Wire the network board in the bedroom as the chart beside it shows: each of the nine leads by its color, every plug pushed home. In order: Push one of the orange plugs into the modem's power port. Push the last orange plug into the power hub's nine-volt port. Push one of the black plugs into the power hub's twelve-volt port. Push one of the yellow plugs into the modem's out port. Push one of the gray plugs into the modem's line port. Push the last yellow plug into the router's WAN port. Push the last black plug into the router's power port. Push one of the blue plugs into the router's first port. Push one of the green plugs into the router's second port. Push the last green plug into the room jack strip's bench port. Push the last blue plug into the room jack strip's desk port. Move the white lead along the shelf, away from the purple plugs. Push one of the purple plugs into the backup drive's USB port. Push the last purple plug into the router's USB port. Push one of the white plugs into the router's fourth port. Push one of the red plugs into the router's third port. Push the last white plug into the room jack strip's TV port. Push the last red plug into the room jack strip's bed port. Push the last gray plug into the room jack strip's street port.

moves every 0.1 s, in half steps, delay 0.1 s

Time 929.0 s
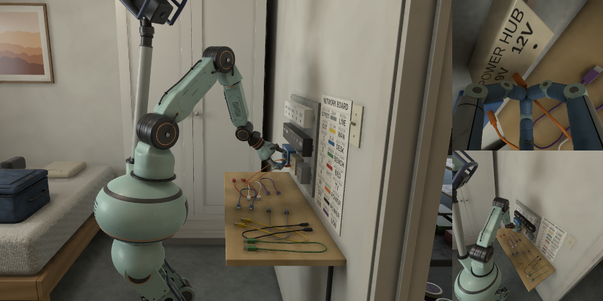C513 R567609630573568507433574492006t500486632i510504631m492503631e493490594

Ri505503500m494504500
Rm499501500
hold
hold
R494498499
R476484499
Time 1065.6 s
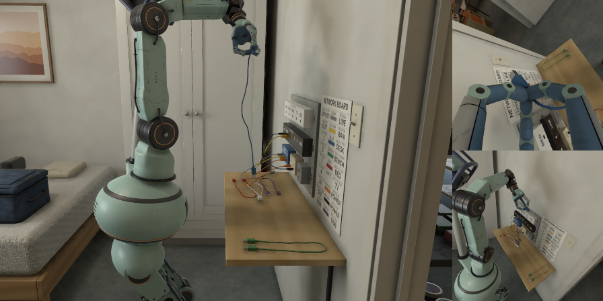C513 R523486553527570433474572565000t500492631i508502633m492502633e437460545

hold
hold
hold
hold
hold
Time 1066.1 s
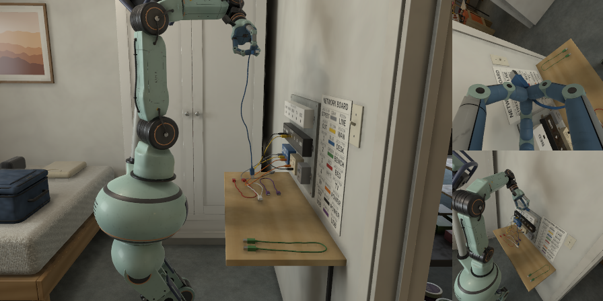C513 R523486553527570433474572565000t500492631i508502633m492502633e437460545

hold
hold
hold
hold
hold
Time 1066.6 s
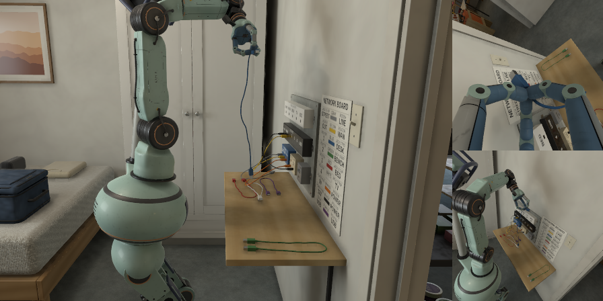C513 R523486553527570433474572565000t500492631i508502633m492502633e437460545

hold
hold
hold
hold
hold
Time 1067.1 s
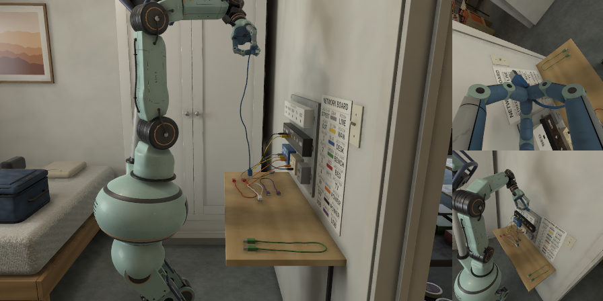C513 R523486553527570433474572565000t500492631i508502633m492502633e437460545

hold
hold
hold
hold
hold
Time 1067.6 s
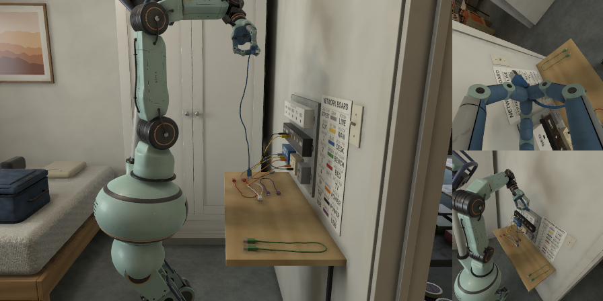C513 R523486553527570433474572565000t500492631i508502633m492502633e437460545

hold
hold
hold
hold
hold
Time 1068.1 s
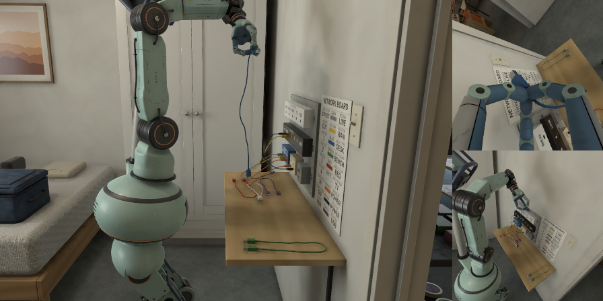C513 R523486553527570433474572565000t500492631i508502633m492502633e437460545

hold
hold
hold
hold
hold
hold
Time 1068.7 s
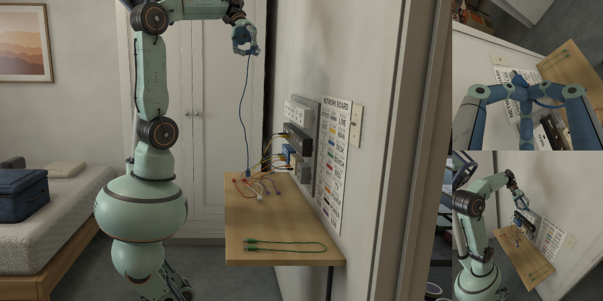C513 R523486553527570433474572565000t500492631i508502633m492502633e437460545

hold
hold
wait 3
R494524502
R487554502
R479586502
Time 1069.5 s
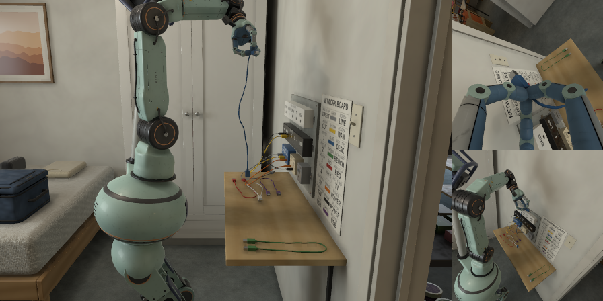C513 R523488554527570433474572564000t500492631i508502633m492502633e437460544

R473608503
R481616510503500501500
R490614525
R496594560
R499576592
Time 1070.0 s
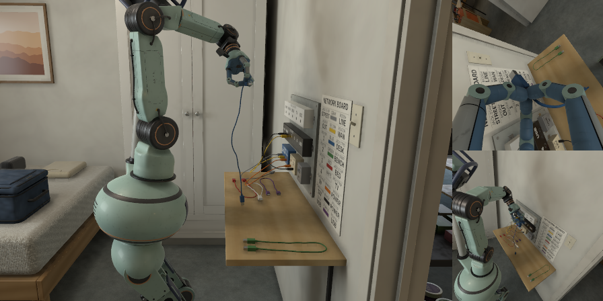C513 R518516556527569433474572564000t500492631i508502633m492502633e435461542

R501566610
R501562610
R500564608
R502564609503494501500
R519562605504478502500
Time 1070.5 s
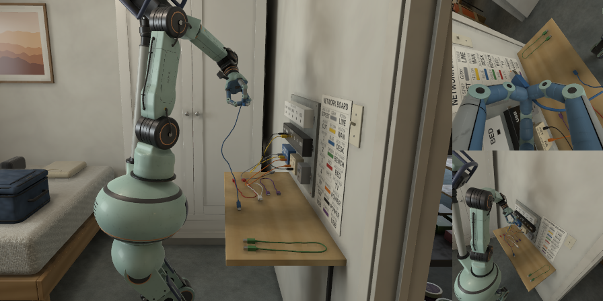C513 R517534583527569433474572564000t500492631i508502633m492502633e453461558

R534562602505460504500
R542560597504448502500
R546560594504442502500
R547562596502440503500
R548560598502440503500
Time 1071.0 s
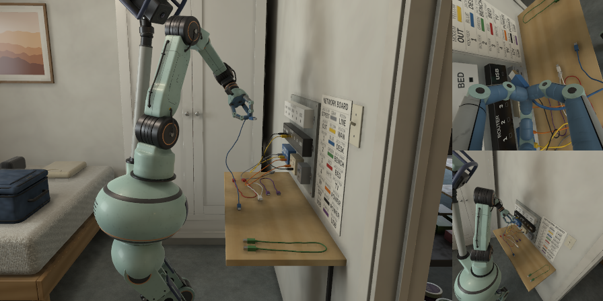C513 R526552610547571448452570552000t500492631i508502633m492502633e462466575

R548558598504440502500
R547558593503440501500
R555562586503440501500
R565564580501440502500
R579560558499446503500
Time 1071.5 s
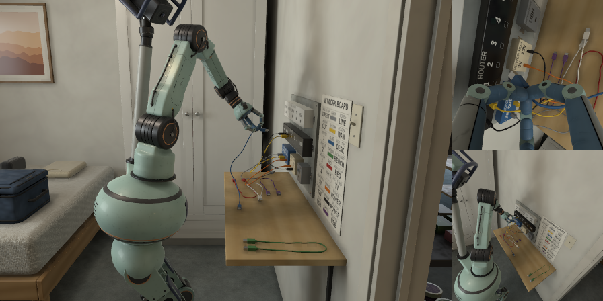C513 R540569636565573479430568520000t500492631i508502633m492502633e468472586

R589552537498454501500
R576532517500472500500
R557512506501486497500
R533498502
hold
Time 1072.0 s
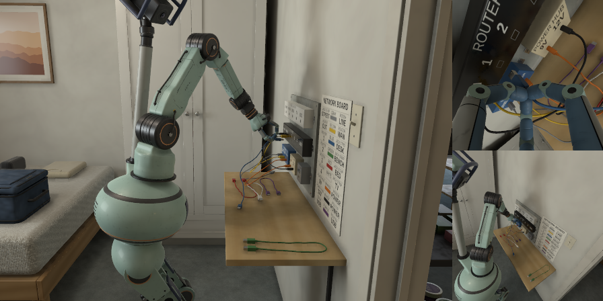C513 R559581646567574499426567495000t500492631i508502633m492502633e478479591

R502498499500500500500
hold
hold
R507498500500498500500t500511493i481491484m520491483
R513498501
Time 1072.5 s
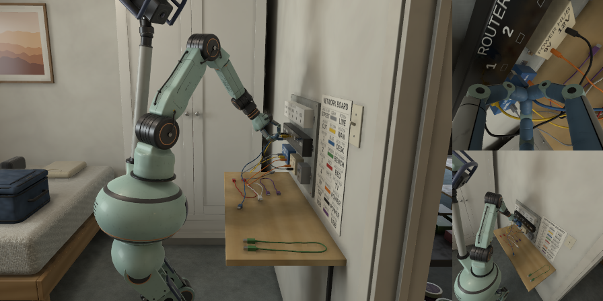C513 R560580646567574500426567495000t500492631i507502633m492502633e479479591

R516500502500496500500t500511492i481491483
R516500502499496498500i480491483m520491482
R512498499
R507498500
R506500501
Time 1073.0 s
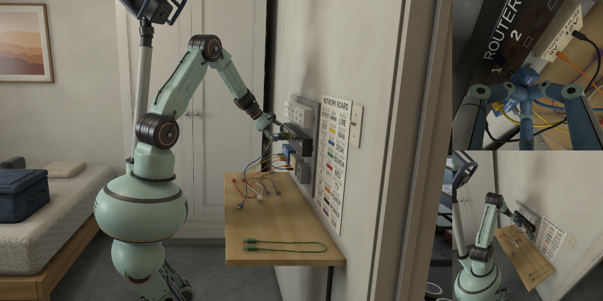C513 R564580646568574501427568492000t500492631i507502633m492502634e480480591

R506500501
R507500500
hold
R504500499
hold
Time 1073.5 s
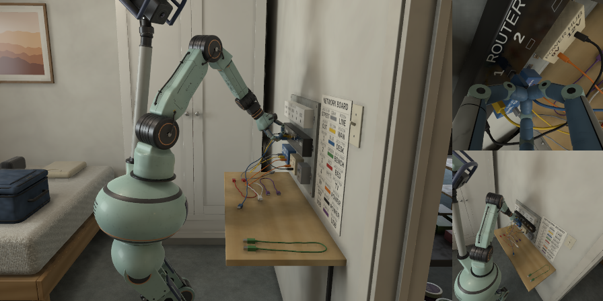C513 R565580646568574501427568492000t500492631i507502633m492502634e481480591

hold
R506500501
R510500501
R513500501
R514500500
R516498499
R519498500
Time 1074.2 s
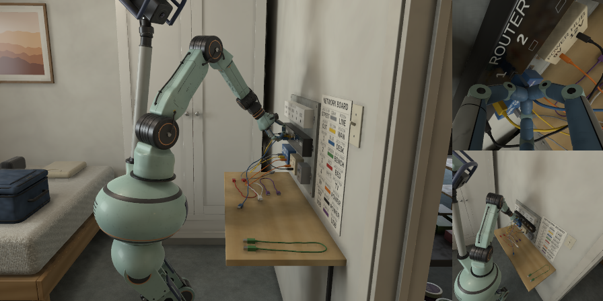C513 R566580647568574501427568492000t500493631i507503634m492503634e481480591

R521500498
R523502499
hold
hold
hold
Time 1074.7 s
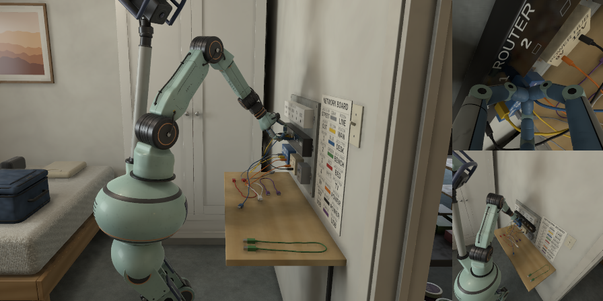C513 R568580646568574501427567492000t500494631i507504634m492504634e482481591

R507500500
R500502500
R496502501
R493502500
hold
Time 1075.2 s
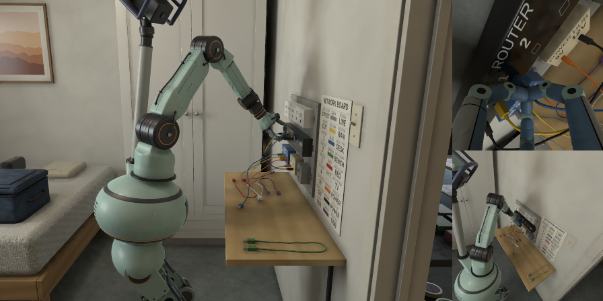C513 R568580646568573501427568493000t500493631i507503634m492503634e482481591

hold
Rt500511492
Rt500506495i487494488m513494487
Rt500495499i501502495m500502495
Rt500487501i511508498m490508498
Rt500486502i513510499m488510499
R497500499t500490502i512509502m488509501
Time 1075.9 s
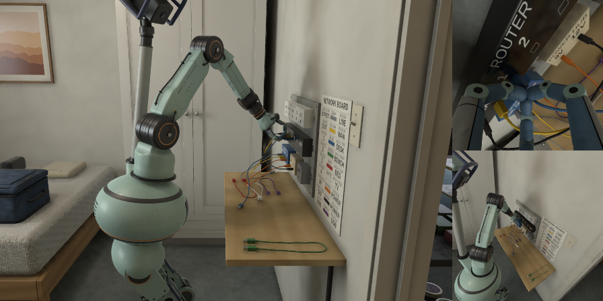C513 R567580646568573501427568492005t500487631i509504631m491504631e482481591

Ri505503501m494504501
Rm498501501
hold
Rm501499500
R496498501
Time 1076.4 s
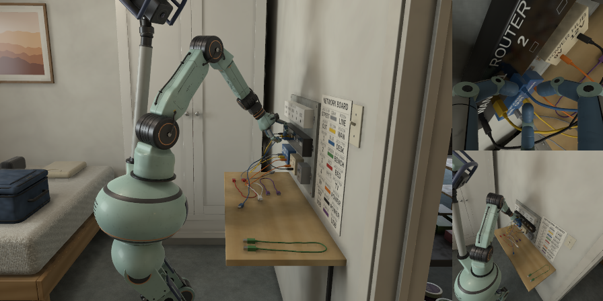C513 R567580646568573501427568492029t500477633i519511632m480512633e482481591

R477484501
R458470494501502502500
R443460468504518502500
R440460439506534506500
R450472411507550507500
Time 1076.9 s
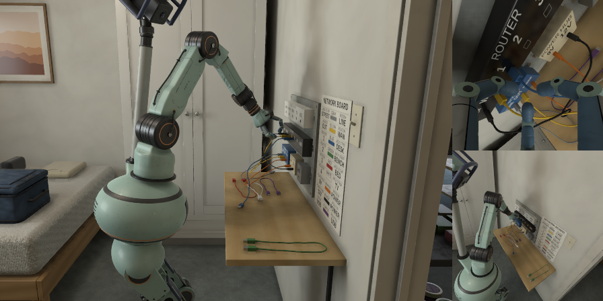C513 R559575644567574499426567497029t500477633i519511632m481511633e476476588

R464490394510560508500
R473504391510564508500
R477510393508564509500
R480518393508564509500
R482524397507564507500
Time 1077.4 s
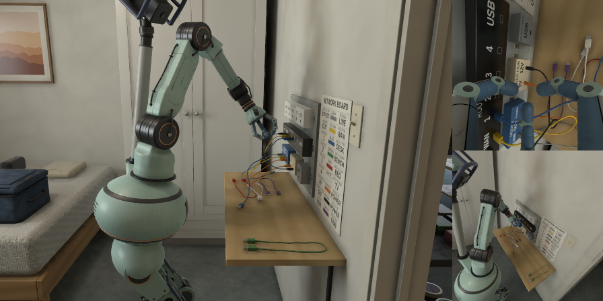C513 R548572616555579473432561541028t500477633i519511632m481511633e471470578

R483530398506566508500
R484534400506566508500
R485536402506566506500
R485538402504564507500
R484540403504564507500
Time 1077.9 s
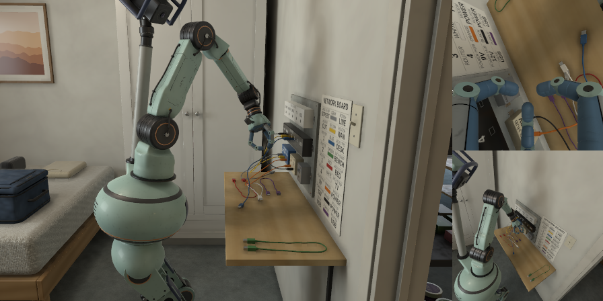C513 R543580589528584454465554577028t500477633i519511632m481511633e475470574

R483542406503564505500
R484542407502564503500
R484542407502564503500
R484542407502564503500
R484540407502564503500
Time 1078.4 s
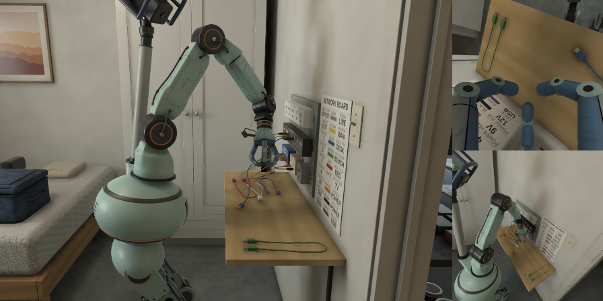C513 R537591563494587450514550586028t500477633i519511632m481511633e485474569

R484540407501562502500
R484542407501562502500
R485544409499562503500
R486546411499562503500
R488546412498562501500
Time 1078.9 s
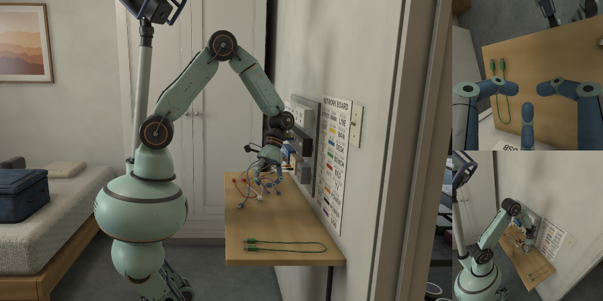C513 R532603538466587464559550564028t500477633i519511632m481511633e498481557

R488546410498562501500
R491550410499562503500
R494554411499562503500
R497558413498560504500
R500558421497556507500
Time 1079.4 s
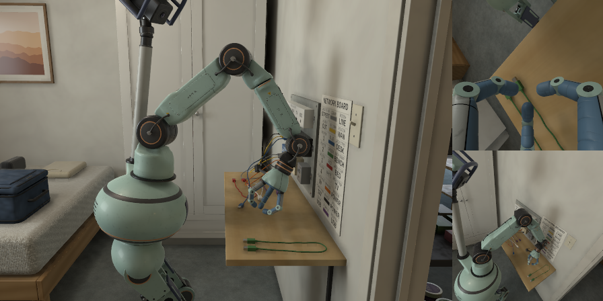C513 R529616515449585490583552519028t500477633i519511632m481511633e510494537

R501548437497542507500
R502536456498528504500
R501518480498514501500
hold
hold
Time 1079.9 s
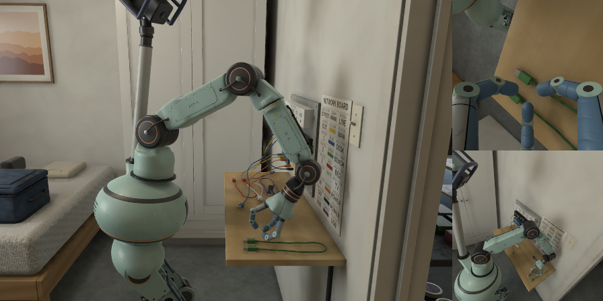C513 R529628501444583508582556489028t500477633i519511632m481511633e516508522

hold
R493506500500492500500
R485512503500486500500
R481518503499484498500
R481524503499486498500
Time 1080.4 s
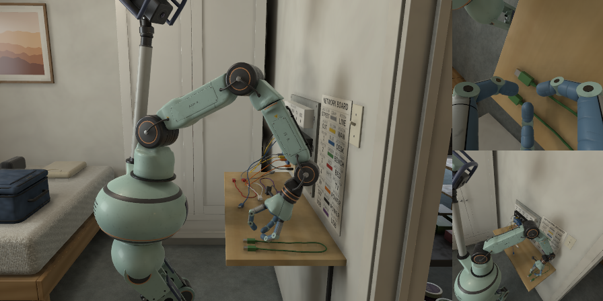C513 R527629501444583505582556493028t500477633i519511632m481511633e516508523

R485526503
R489526502
R493520500
R497514499
R500506500
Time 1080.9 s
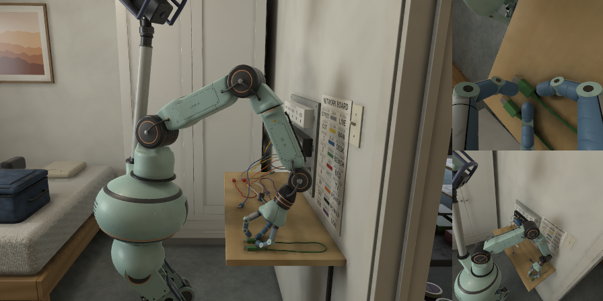C513 R524635501444583501583556498028t500477633i519511632m481511633e517510523

Ri500501501
R498504501
Rm500502501
Rt500505500i496499501m504499501
R500504500
R501506502t500505500m504499501
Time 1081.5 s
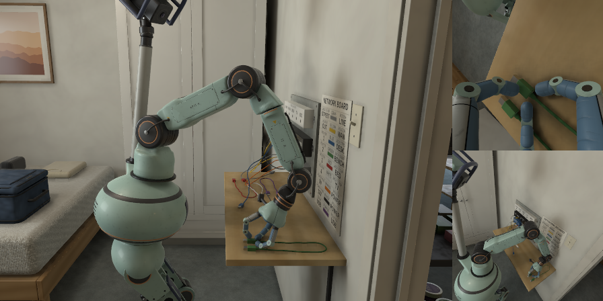C513 R524636501445583501583555498024t500480633i518509632m482509632e517510523

R501506502t500504500i495499500m505499500
R503506501t500504500i495499500m505499500
R503508501t500504500m505499500
R503508501t500499500i495499500m505499500
Ri495499500m505498500
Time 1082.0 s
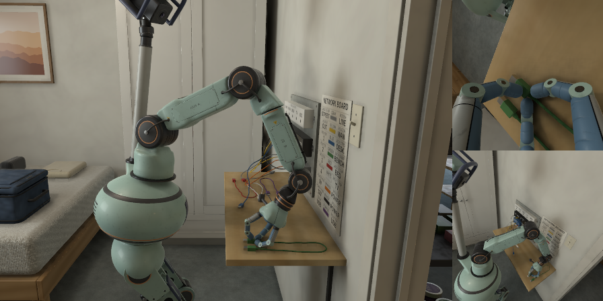C513 R524636501444583501583556498013t500484633i513506632m488506633e517510523

R503510501t500502498i497500498m503499498
R502508499t500505497i495500497m505500496
hold
R500502500
R500496500t500503500m504500498
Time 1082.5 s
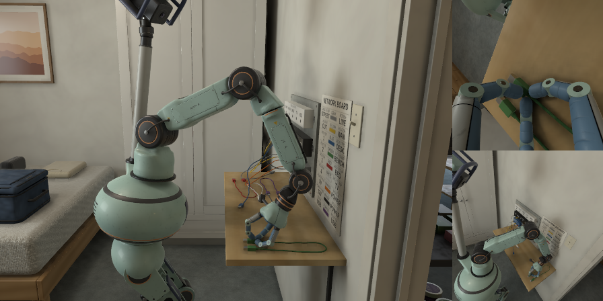C513 R525636501445583501583555498011t500484631i512504632m489504632e518511523

R500482500t500501501
R500466500t500501501m503498499
R500458500t500502499i496498498m504498498
R498458501t500503498i495498497m505498497
R500468500t500504498i494497497m506497497
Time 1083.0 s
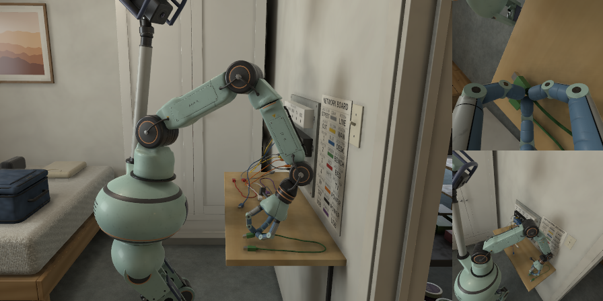C513 R525629501445583501583555498005t500488631i509504631m492504631e515506524

R500480500i494497496m507497496
R500490500t500503499i493497496
Rt500503499i492497495m509497495
Ri491497494m509497494
Rt500504498i490496493m510496493
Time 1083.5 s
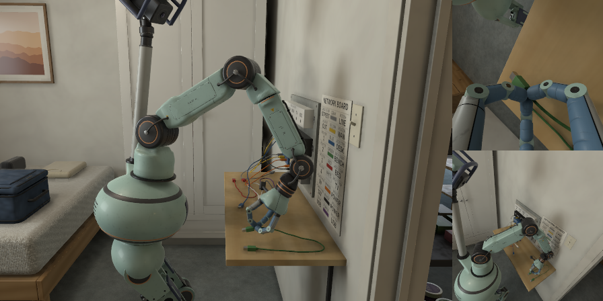C513 R525625501444583501583556498002t500491629i509503631m492503631e513503525

R501498502t500505498i489496493m511496493
R501476512i488495492m512495492
R503448527t500505497i487495491m513495491
R506420542t500506496i486494490m514494489
R506398553t500507496i485494489
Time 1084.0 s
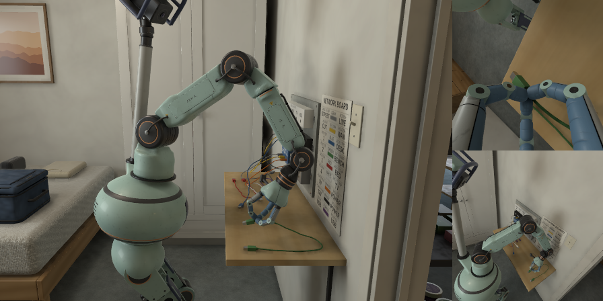C513 R525617505445583501583555498001t500492630i509503632m492503632e511499527

R506388560500498500500t500508495i485494488m515493488
R506394563500494500500i484493487m516493487
R505418573499474498500t500509494i483493486m517492486
R503448584498450497500
R503466592498438497500t500510494i482492485m518491485
